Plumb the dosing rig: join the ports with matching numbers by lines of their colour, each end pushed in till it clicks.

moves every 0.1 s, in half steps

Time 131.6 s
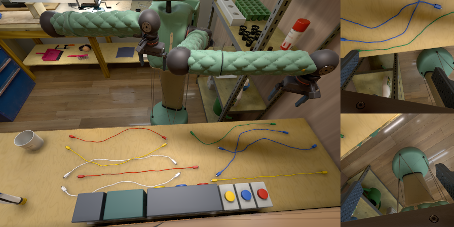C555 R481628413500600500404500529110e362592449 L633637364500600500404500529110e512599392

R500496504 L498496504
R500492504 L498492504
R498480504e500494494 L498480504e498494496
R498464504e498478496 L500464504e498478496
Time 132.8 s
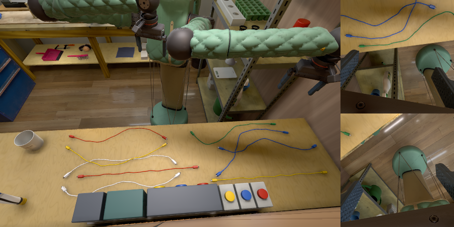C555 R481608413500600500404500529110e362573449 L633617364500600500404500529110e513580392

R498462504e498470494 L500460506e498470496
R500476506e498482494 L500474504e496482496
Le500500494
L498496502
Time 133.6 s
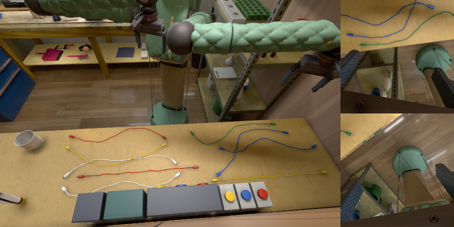C555 R481603412500600500404500529110e362567449 L633612364500600500404500529110e513574391

B503501502
B506501505
B509502507
B511503509
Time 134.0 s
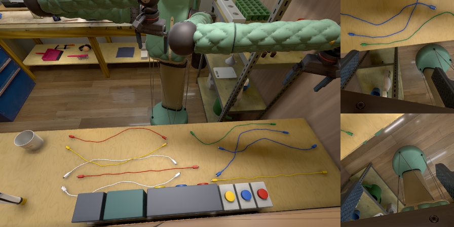C555 R482603411500600500404500528110e363567445 L635612364500600500404500528110e514574389

B514504511
B517504514
B520505516
B522505517
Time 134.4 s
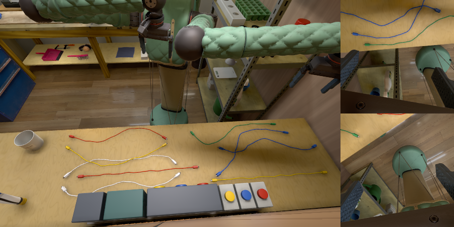C555 R488603401500600500403500524110e367567433 L643612361500600500403500524110e520574383

B523506519
B525507521
B527507522
B529507523
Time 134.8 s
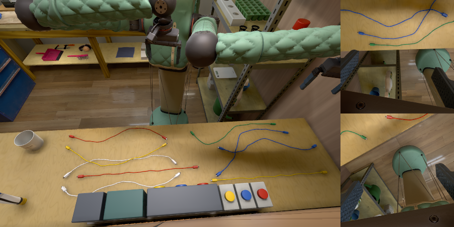C555 R496603390500600500402500518110e373567415 L653612360500600500402500518110e529574374

B530508524
B530508524
B530508524
B530508524
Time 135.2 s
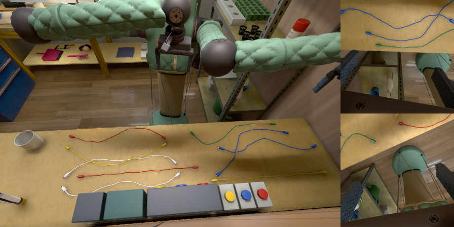C555 R505603378500600500401500512110e382567394 L664613357500600500401500512110e540574364

B531508525
B530507525
B529507524
B528507522
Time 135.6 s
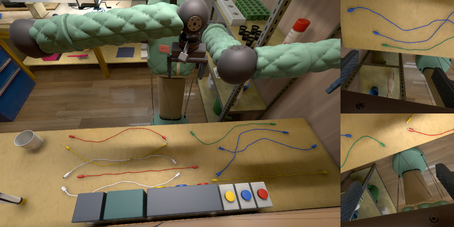C555 R518603365500600500400500504110e393566373 L678612357500600500400500504110e553574354

B526507521
B525507520
B523506518
B521505517
